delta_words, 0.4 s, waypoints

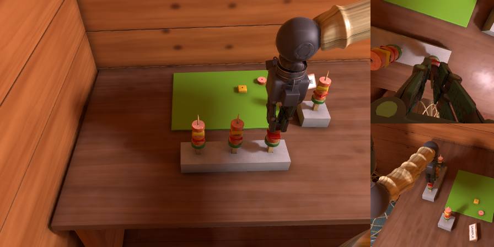R 212 566 549, 0 100 1, 100 0 0, 16. Base. Camera 725, -3 72 69, 100 4 0

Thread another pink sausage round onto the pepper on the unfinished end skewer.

R down 19 near 1 tipaway 0 B500500500
